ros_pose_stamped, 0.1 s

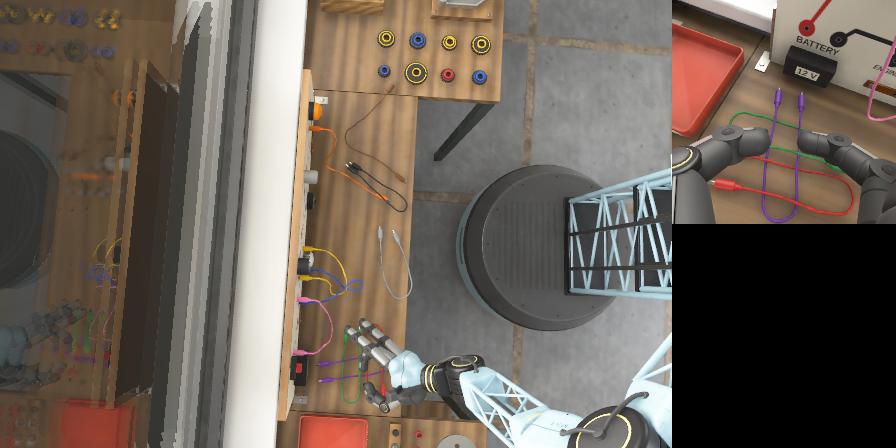R 712 365 82, 77 12 -63, 24 -96 11, 24, tips 0 -25 158, 30 125 157, 0 23 160, -30 124 157. Base. Camera 793 118 1467, 0 -9 -100, -100 -3 1
pose: {position: {x: 0.7118, y: 0.3655, z: 0.0818}, orientation: {x: -0.894, y: -0.134, z: -0.428, w: 0.000}}
gripper: {position: 0.0241}
thumb: {thumb_x: 0.0000, thumb_y: -0.0248, thumb_z: 0.1577}
index: {index_x: 0.0303, index_y: 0.1246, index_z: 0.1570}
middle: {middle_x: 0.0000, middle_y: 0.0225, middle_z: 0.1601}
ring: {ring_x: -0.0303, ring_y: 0.1244, ring_z: 0.1574}
base: {forward: 0.0000, left: 0.0000, turn_left: 0.000}

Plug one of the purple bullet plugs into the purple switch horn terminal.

pose: {position: {x: 0.7467, y: 0.3728, z: 0.0516}, orientation: {x: -0.890, y: -0.146, z: -0.432, w: 0.005}}
gripper: {position: 0.0239}
thumb: {thumb_x: 0.0000, thumb_y: -0.0246, thumb_z: 0.1576}
middle: {middle_x: 0.0000, middle_y: 0.0217, middle_z: 0.1599}
ring: {ring_x: -0.0303, ring_y: 0.1244, ring_z: 0.1575}
base: {forward: 0.0001, left: 0.0000, turn_left: 0.000}
